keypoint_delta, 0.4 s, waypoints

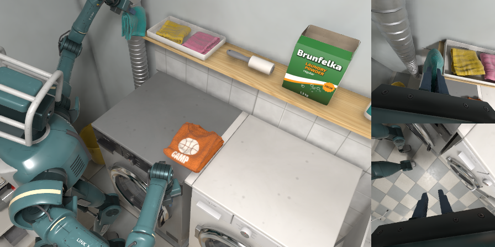R -64 983 479, 1 100 -1, 95 0 32, 26. L -241 655 1272, 42 71 57, 80 0 -60, 10. Base. Camera 1998, 1 75 66, 100 -1 0

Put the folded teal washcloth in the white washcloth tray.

R500500500 L473499508492499506499499499 B501499478
